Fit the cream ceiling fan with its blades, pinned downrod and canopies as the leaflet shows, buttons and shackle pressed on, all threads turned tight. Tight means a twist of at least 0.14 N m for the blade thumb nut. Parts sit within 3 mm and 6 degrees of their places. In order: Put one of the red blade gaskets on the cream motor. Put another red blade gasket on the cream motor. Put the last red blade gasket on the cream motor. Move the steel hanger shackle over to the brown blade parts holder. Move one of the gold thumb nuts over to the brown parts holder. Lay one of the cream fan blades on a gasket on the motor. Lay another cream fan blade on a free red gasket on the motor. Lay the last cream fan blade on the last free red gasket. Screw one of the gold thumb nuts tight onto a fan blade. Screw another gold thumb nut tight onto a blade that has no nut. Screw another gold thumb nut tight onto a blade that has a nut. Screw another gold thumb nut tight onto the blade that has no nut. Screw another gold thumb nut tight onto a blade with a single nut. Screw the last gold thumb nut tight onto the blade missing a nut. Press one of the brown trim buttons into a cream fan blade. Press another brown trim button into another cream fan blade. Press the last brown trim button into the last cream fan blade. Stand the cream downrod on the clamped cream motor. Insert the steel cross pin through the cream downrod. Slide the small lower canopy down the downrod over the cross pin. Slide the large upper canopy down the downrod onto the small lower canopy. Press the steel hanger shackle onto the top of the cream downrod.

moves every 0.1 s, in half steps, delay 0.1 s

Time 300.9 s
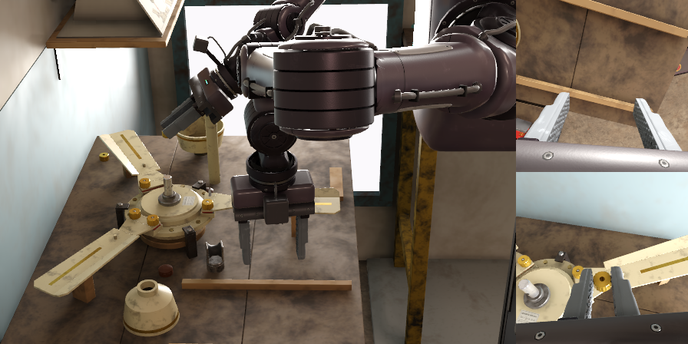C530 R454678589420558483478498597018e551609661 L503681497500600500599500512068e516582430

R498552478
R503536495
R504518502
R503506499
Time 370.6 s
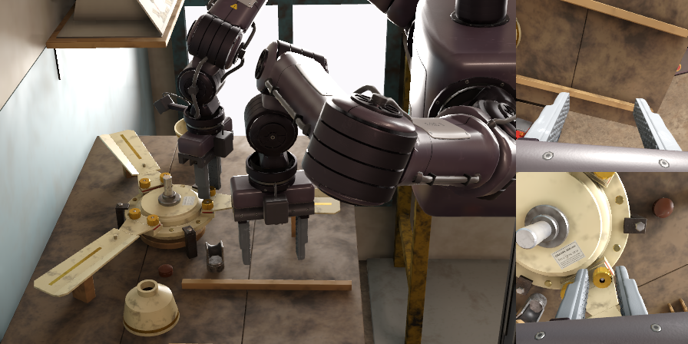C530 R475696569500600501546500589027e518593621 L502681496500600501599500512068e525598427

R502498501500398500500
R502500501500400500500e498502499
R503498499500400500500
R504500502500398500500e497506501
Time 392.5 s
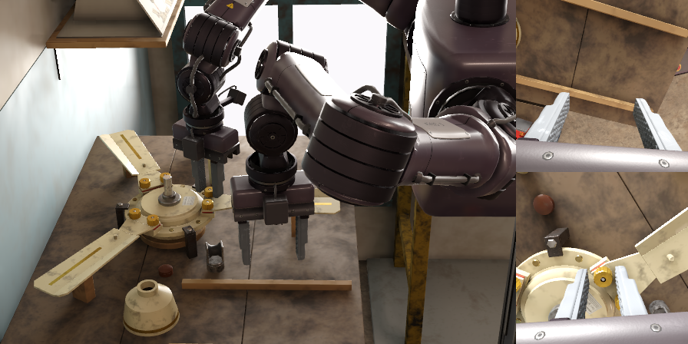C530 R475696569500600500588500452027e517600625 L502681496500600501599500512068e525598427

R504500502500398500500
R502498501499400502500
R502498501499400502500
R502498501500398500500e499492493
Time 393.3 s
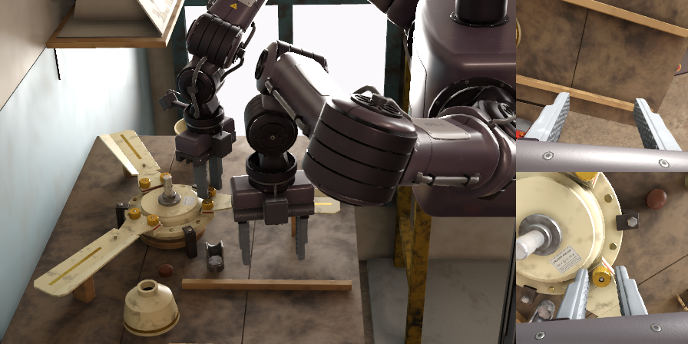C530 R475696569500600500550500587027e518594621 L502681496500600501599500512068e525598427

R502498501500398500500
R502500501500400500500e497502496
R502498501499398502500e498504499
R504500502500398500500e497506501
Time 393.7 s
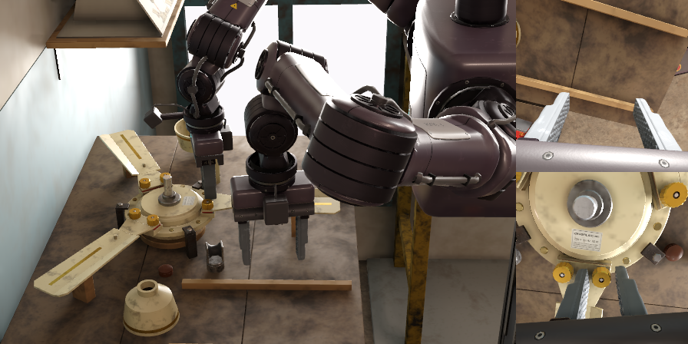C530 R475696569500600500484500599027e518593621 L502681496500600501599500512068e525598427

R502498501500400500500e496502498
R502498501500400500500
R502498501499398502500e499502497
R503500499499398502500
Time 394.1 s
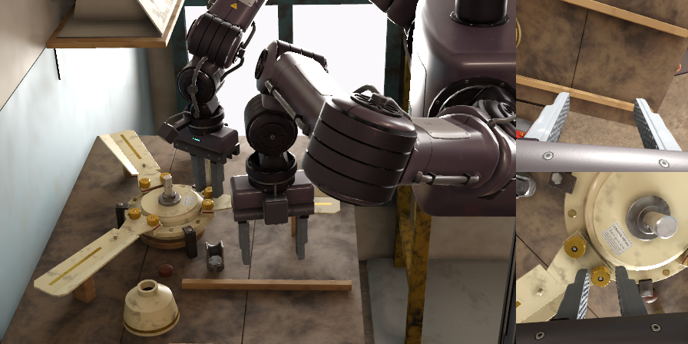C530 R475696569500600500419500559027e518593621 L502681496500600500599500512068e525598427

R504500500500400500500e496508500
R502498501500400500500
R501500503500402500482e496504498
R502498501500418500500
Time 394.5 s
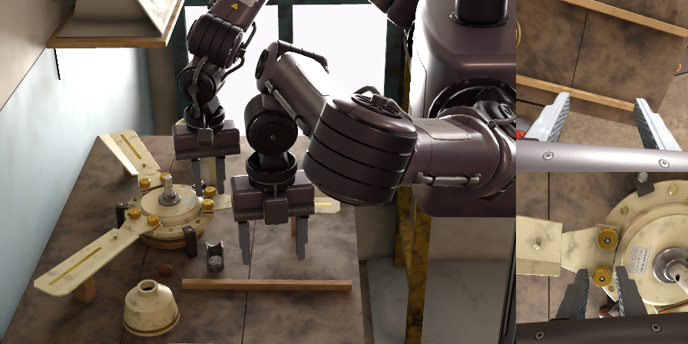C530 R475697569500600500403500476027e518593622 L502681496500600501599500512068e525598427

R503498499500440500500
R502498501500468500500
R504500502500490500500
hold
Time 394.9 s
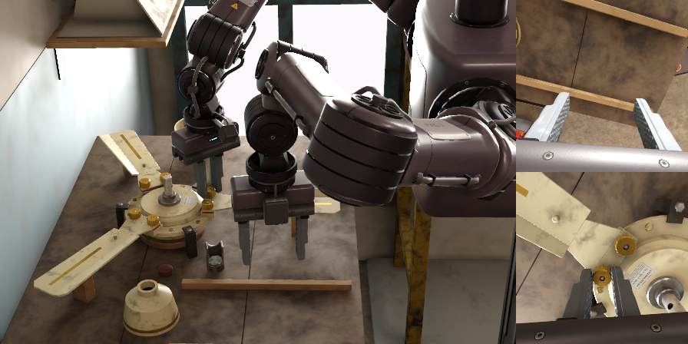C530 R475697569500600500419500442019e518592621 L502681496500600501599500512068e525598427

hold
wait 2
R502498501500524500500
R502498501500550500500
R502498501500574500500
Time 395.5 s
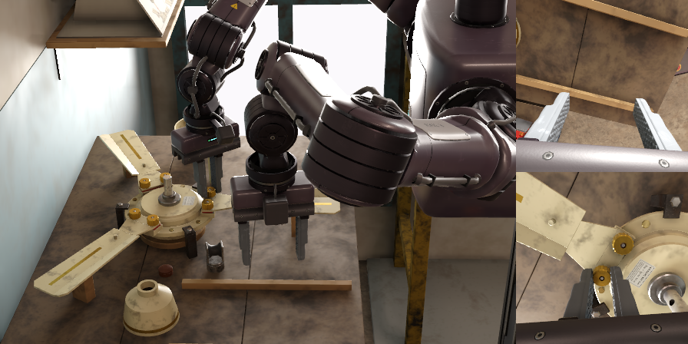C530 R475697569500600500412500452017e518593621 L502681496500600501599500512068e525598427

R502498501500592500500
R502498501500600500500
R502498501500602500500
R502498501500602500500
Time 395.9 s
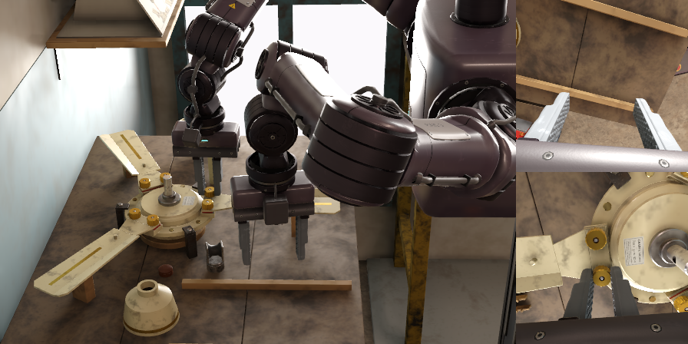C530 R475697569500600500402500520017e517598624 L502681496500600501599500512068e525598427

R502498501500600500500
R500498500500600500500
R500498500500602500500e495516502
R500498500500602500500e497500496
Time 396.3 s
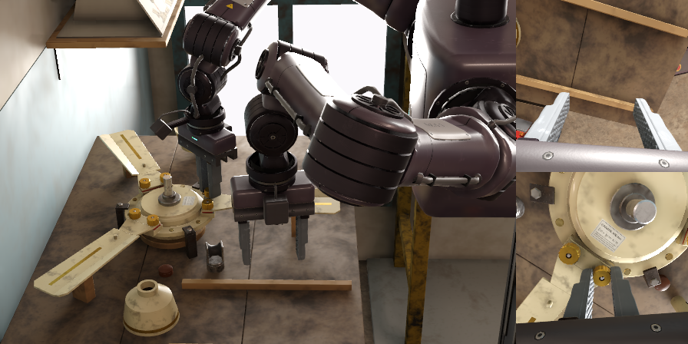C530 R475697569500600500444500583017e516603627 L503681496500600501599500512068e525598427

R499498502500602500500e498496495
R499498502500600500500
R499498502500602500500e498496495
R499498502500602500500
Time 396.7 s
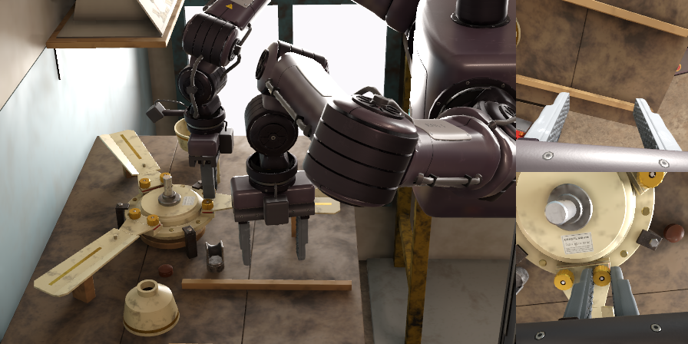C530 R475697569500600499519500598017e516604627 L503681496500600501599500512068e525598427

R501498503502600501500e496504498
R501498503502602501500e498496495
R501498503502602501500
R501498503500600500500e498498495
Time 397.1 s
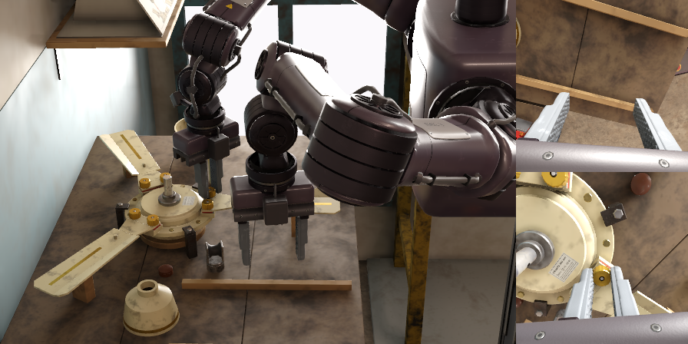C530 R475697569500600500583500556017e516603627 L502681496500600501599500512068e525598427

R500498504500602500500e499492493
R501498503500602500500
R502498501500496500500
hold
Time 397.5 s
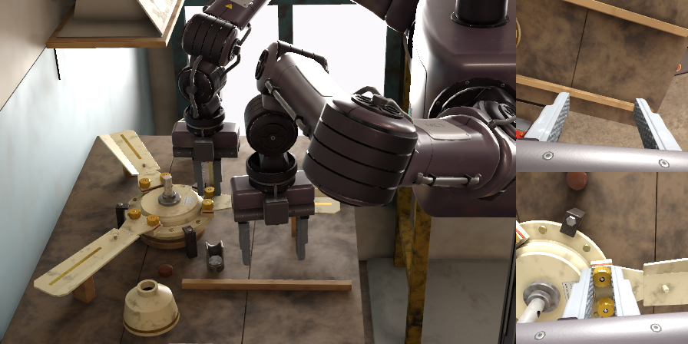C530 R475697569500600499600500494018e516604627 L502681496500600501599500512068e525598427

hold
hold
hold
R502500501500498500511
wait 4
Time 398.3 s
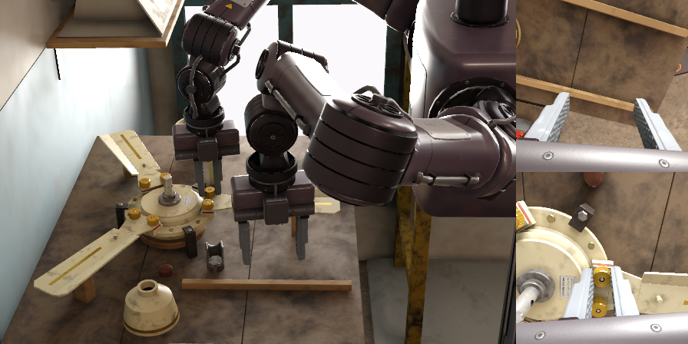C530 R475697569500600499599500513017e516603627 L503681496500600501599500512068e525598427

hold
R503498499
hold
hold
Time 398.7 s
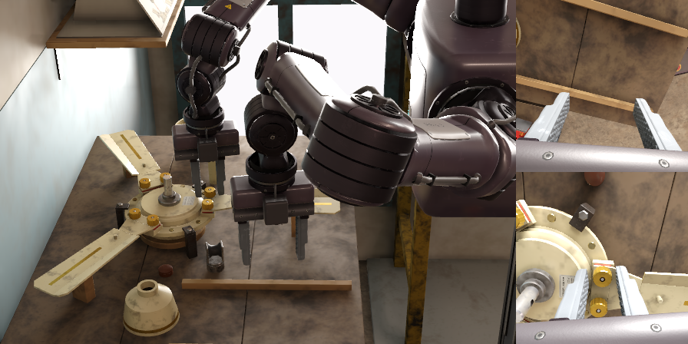C530 R475697569500600499599500514028e516603626 L502681496500600501599500512068e525598427

R504488502499500502500
R504474505
R509460516493500505500
R515448531483500511509e553486565
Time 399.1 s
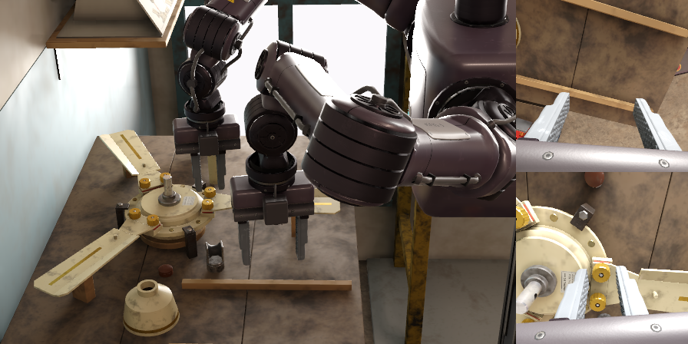C530 R475693570499600498599501514028e517602627 L502681496500600501599500512068e525598427

R523442549473500517500e591494601
R532442563465500522500e623522621
R534448571463500526500e645554619
R532454572463500526500e652578598
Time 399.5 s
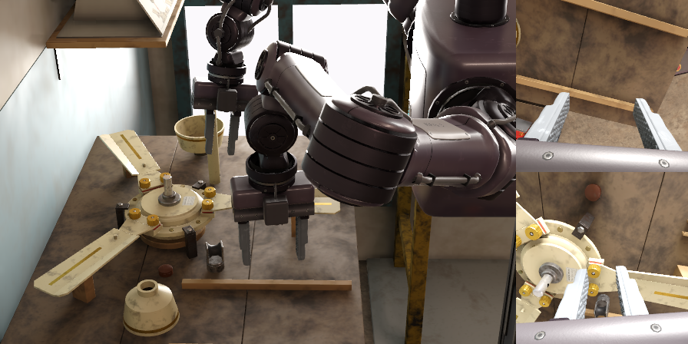C530 R481681581485596477598519512035e537603649 L503681496500600501599500512068e525598427

R527458576464498524500e651590570
R520462588463494526500
R513472598467492528500
R501484607474492527500
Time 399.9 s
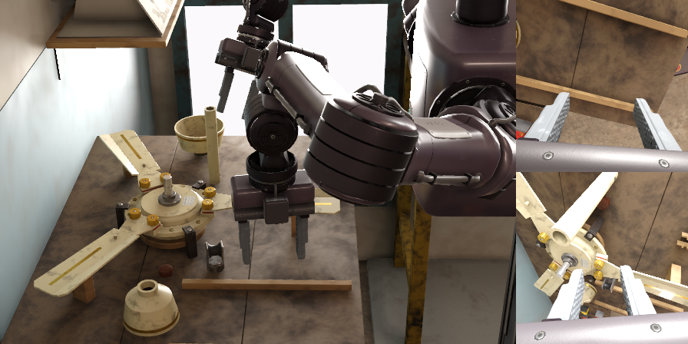C530 R485673597470583453592538507037e571623666 L503681497500600501599500512068e525598427

R488496610481488526500
R478510608488486526500
R467522607496484525500
R458530602502480526500
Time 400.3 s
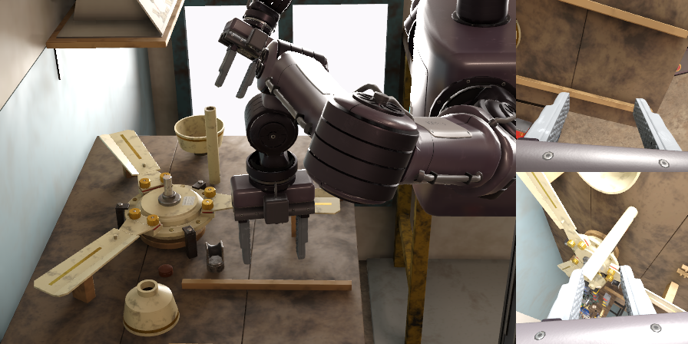C530 R482672625458565437580559508037e587634665 L503681497500600500599500512068e525598427

R452534597510474533500
R446538587518468542500
R442540573524462547500
R439540553530454555500
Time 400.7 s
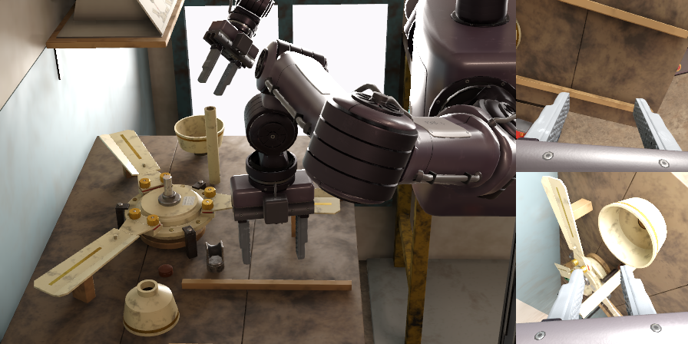C530 R471681646456559433557576529037e577628666 L502681497500600500599500512068e525598427

R441538534536450560500
R445534518537452561500
R450532505538452559500
R453530495540452560500
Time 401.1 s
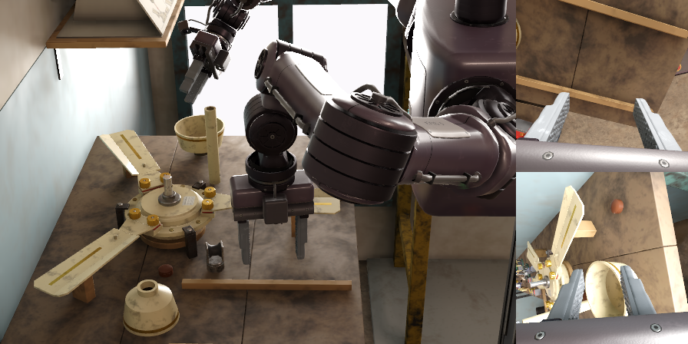C530 R457689653456557431504578562037e560625664 L502681497500600500599500512068e525598427

R453528490540452560500
R454528489538452559500
R453526486537452558500
R456528485538454557500
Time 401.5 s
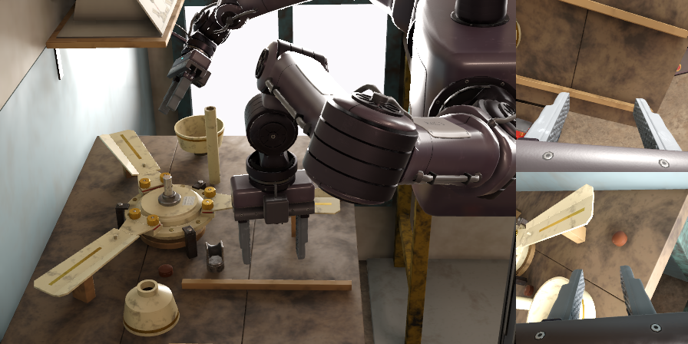C530 R447696652456557431448546572037e549626660 L503681497500600500599500512068e525598427

R459526483534458550500
R465524481525468541500
R474520481519478528500
R484514484511488517500
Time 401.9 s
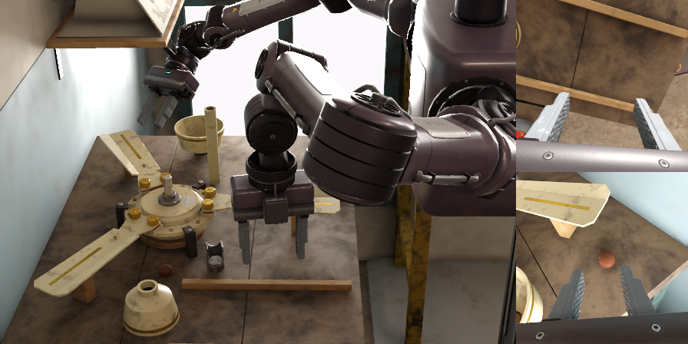C530 R438703648456557431419507558037e538631655 L502681497500600500599500512068e525598427

R491506488505494507500
R498502495
hold
hold
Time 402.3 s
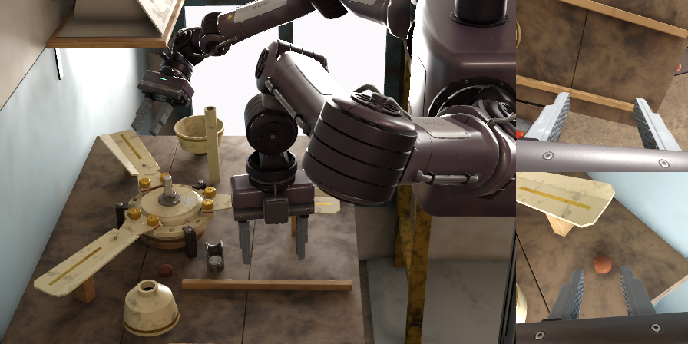C530 R435705646456558431416500554037e536633653 L502681497500600500599500512068e525598427

hold
hold
R502496496
R503494495
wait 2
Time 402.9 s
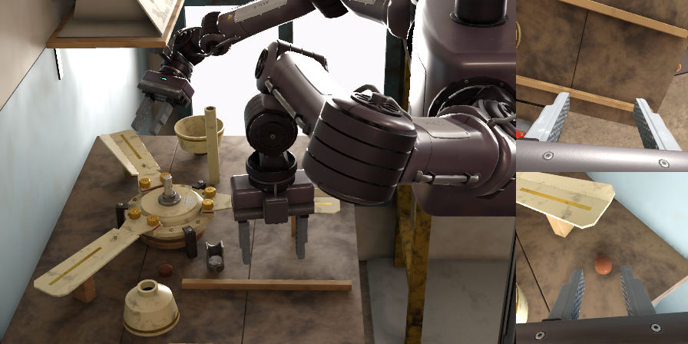C530 R436704646456558431416501554037e536632653 L502681497500600500599500512068e525598427

hold
R495506488
R486514479
R485518474501500503500
R486516476
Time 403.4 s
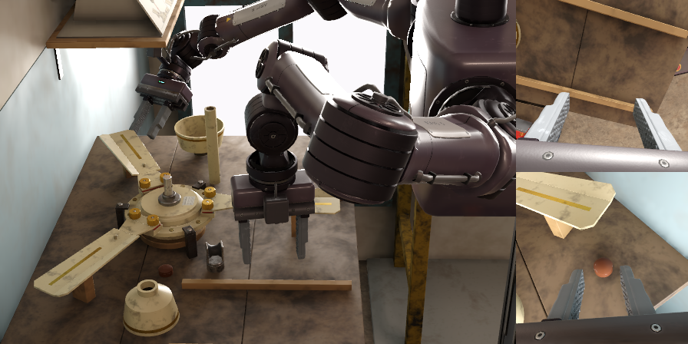C530 R434706644456558431416501554037e534634652 L503681497500600500599500512068e525598427

R490514476
R491512479
R496506486
R501500494
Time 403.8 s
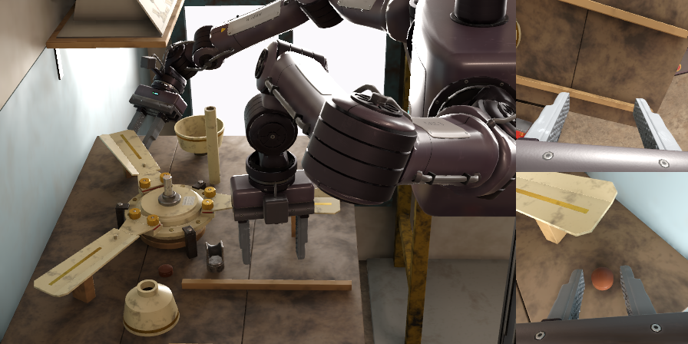C530 R431710640455557431416500554037e532637650 L502681497500600500599500512068e525598427

hold
R503496499500500500474
hold
hold
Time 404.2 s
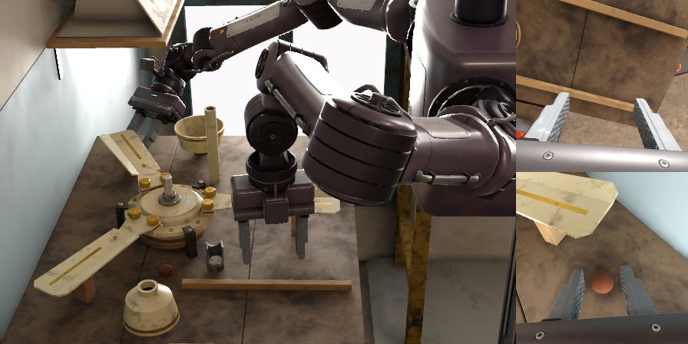C530 R430710639455557431416500554037e532637650 L503681497500600500599500512068e525598427

hold
hold
hold
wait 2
R496488503
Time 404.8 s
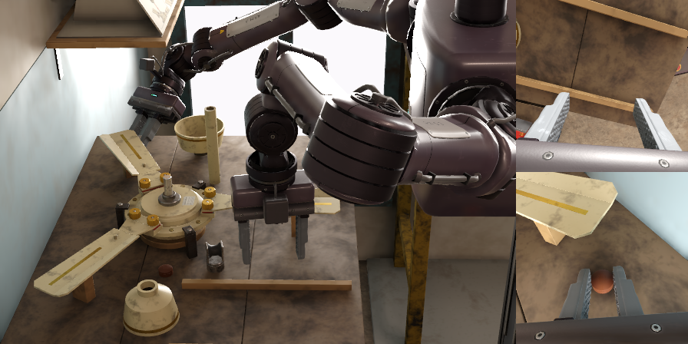C530 R430710639455557431416500554022e531637650 L502681497500600500599500512068e525598427

R492478511
R500470521
R514464528
R543462539
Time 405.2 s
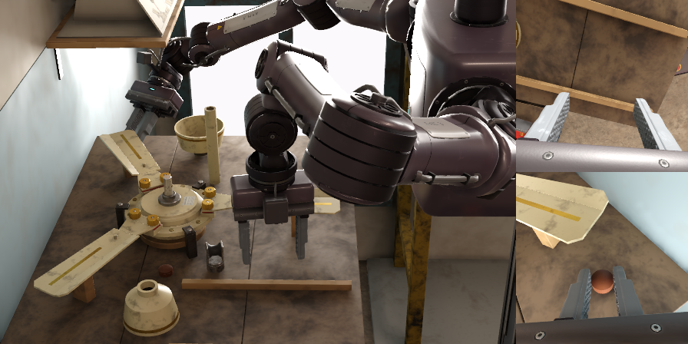C530 R429707642455557431416500554022e531636649 L502681497500600500599500512068e525598427

R570462543
R594466544
R608470545500500500500
R612472540e592478536
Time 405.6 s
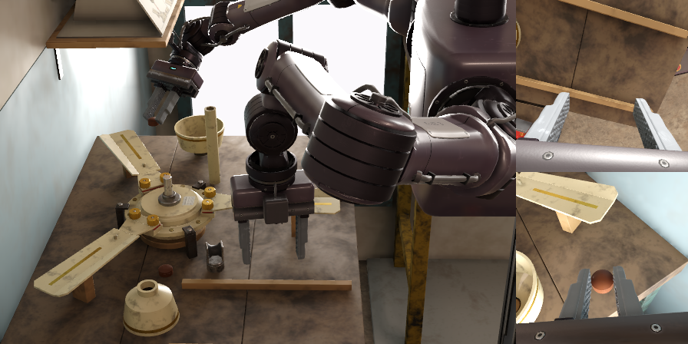C530 R443699652455557432416499555022e544627658 L503681497500600500599500512068e525598427

R613474531e592496532
R602474517e581506519
R587474499e569518510
R559478471
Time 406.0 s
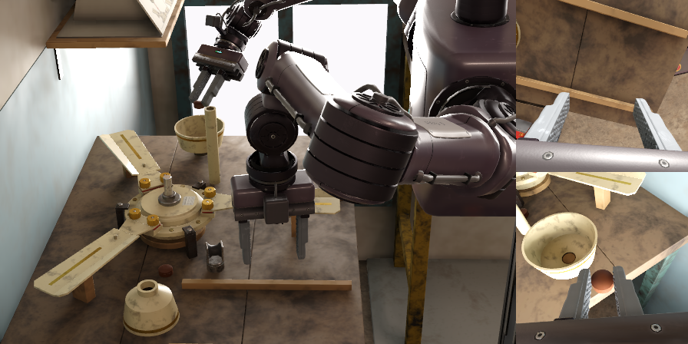C530 R467694659454557432417499556022e565625665 L503681497500600500599500512068e525598427

R526484444
R491486420
R466490404
R452494396
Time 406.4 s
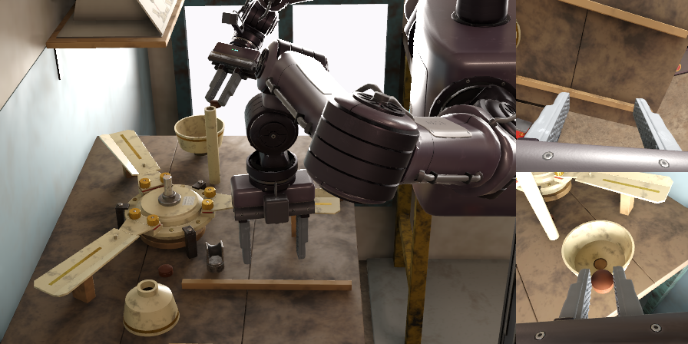C530 R473691648455557431416499555022e576629666 L503680497500600500599500512068e525598427

R444496394
R439498394
R438500396
R437500398
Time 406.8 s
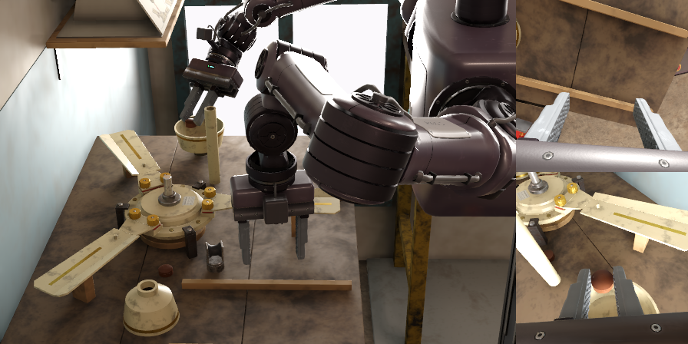C530 R461690625455557431416500554022e568626665 L502681497500600500599500512068e525598427

R438500400
R445500409
R454500425
R469500449
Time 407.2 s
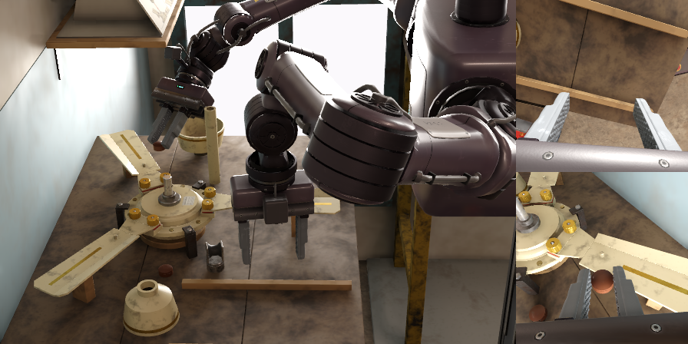C530 R447691603455557431416500554022e552625662 L502681497500600500599500512068e525598427

R482500470
R492498486
R500498496
hold
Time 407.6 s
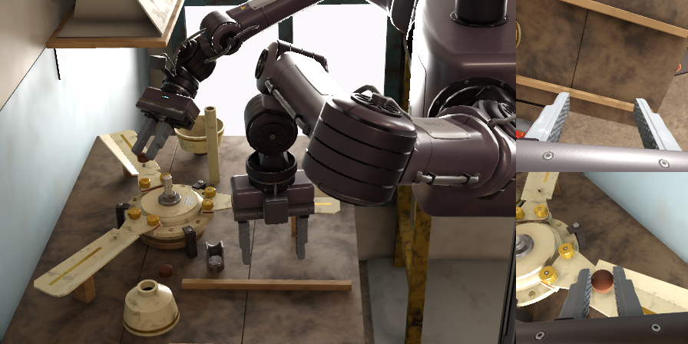C530 R442691595455557432416500555022e546625659 L502681497500600500599500512068e525598427

hold
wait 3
R503500499
hold
hold
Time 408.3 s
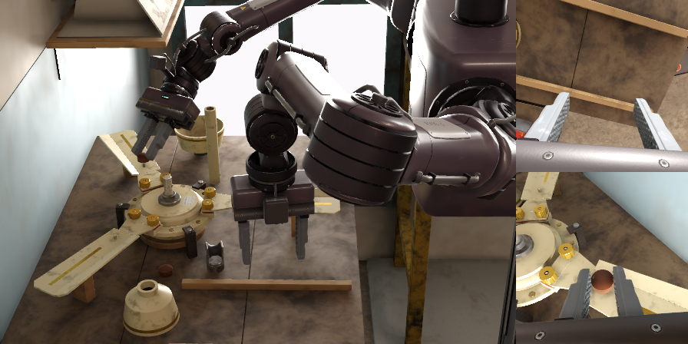C530 R442691595455557432416500555022e546625659 L502681497500600500599500512068e525598427

R500498500
hold
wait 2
R503500499
R503504499
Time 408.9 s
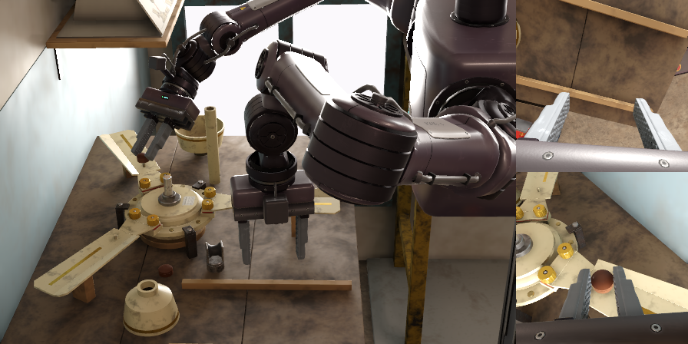C530 R442692596455557432416500555022e546625659 L502681497500600500599500512068e525598427

R501506498
R501504498
R503504499
R503506499
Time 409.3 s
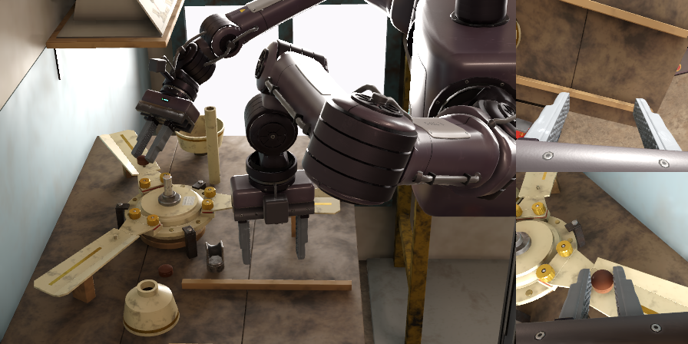C530 R442693596455557431416500555022e545625659 L502681497500600500599500512068e525598427

R503506499
R501506498
R501506498
hold
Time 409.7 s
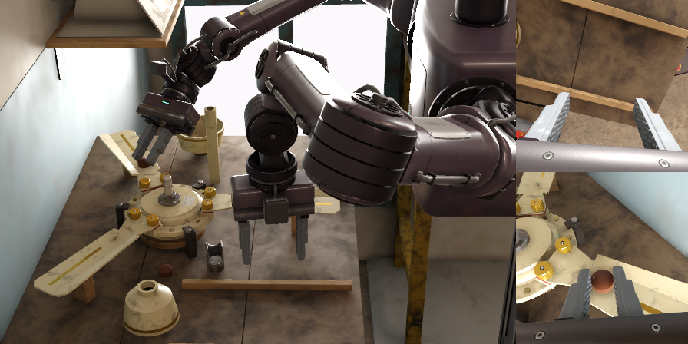C530 R442695596455557432416500555022e545626659 L503681497500600500599500512068e525598427

R503502499
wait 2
R503504499501500498500
R502508501
R502512501500502496500
R502514501502502496500
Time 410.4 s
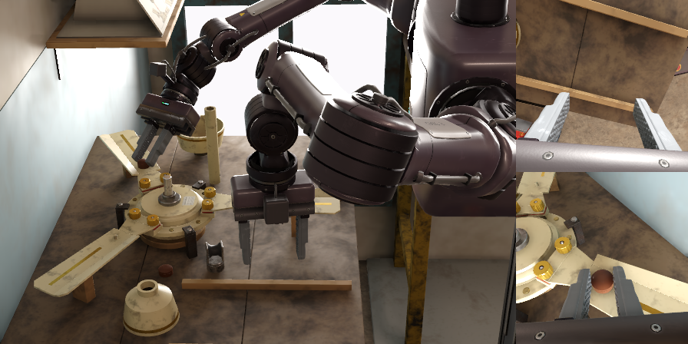C530 R442695596455557431416500554022e545626658 L503681497500600500599500512068e525598427

R502518501
R502520501
R502522501
hold
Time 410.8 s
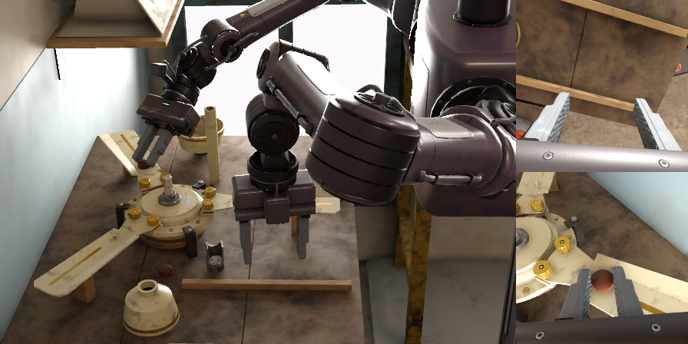C530 R442695596455557431416500555022e544626658 L503680496499600500599500512068e525598427

hold
R502518501
R502514501
R502510501
R502506501502502496510
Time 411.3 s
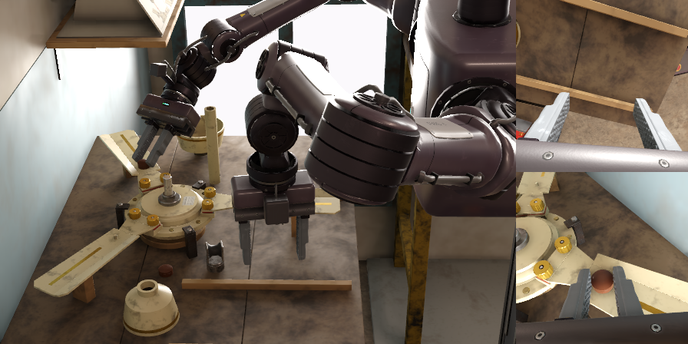C530 R442695596455557431416500555022e544626658 L503681496500600500599500512068e525598427

R502504501
hold
R501504498501500498500
hold
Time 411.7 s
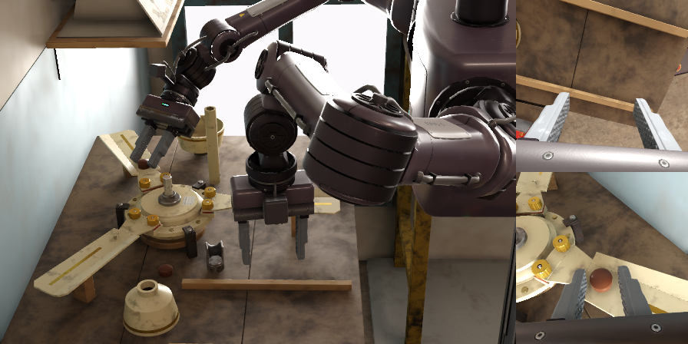C530 R442696596455557432417500555032e545626658 L502681497500600500599500512068e525598427

hold
R504500500
hold
hold
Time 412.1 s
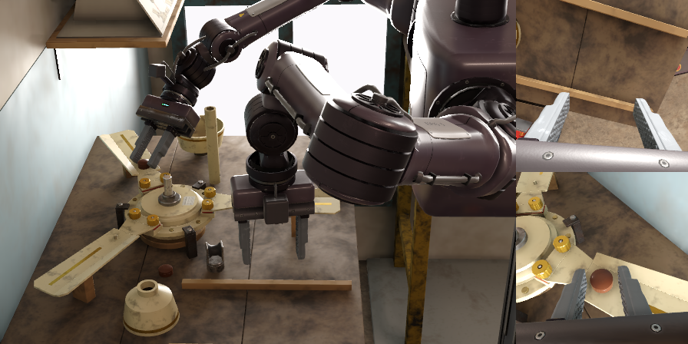C530 R442696596455558432417501555032e544626658 L503681497500600500599500512068e525598427

hold
Re491490495
L503502499
R501502498e489490494 L503502499e492492502
Re488486493 Le489486503
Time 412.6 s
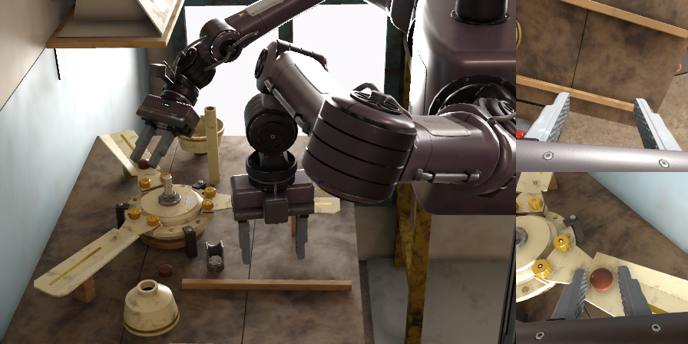C530 R442695596455558432417501555032e544625658 L502681497500600500599500512068e525598427

Re486482492 Le489482503
Re486480492 Le489482503
Re486478492 Le486480504
Re484478491 Le485478506
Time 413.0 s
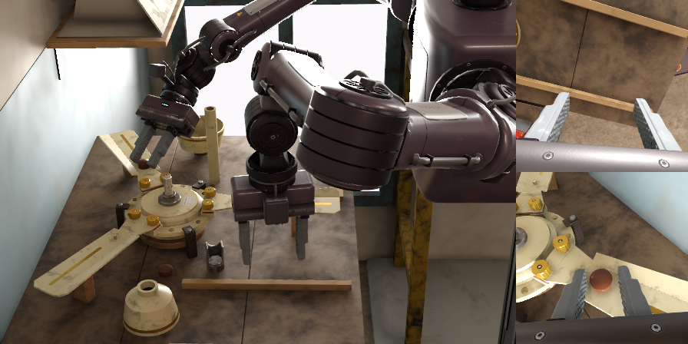C530 R442696596455557431416501555032e542621657 L503681497500600500599500512068e523594428

R503502499e482478490 Le485478506
Re483478489 Le485478506
Re483480489 Le485478506
Re483480489 Le485478506
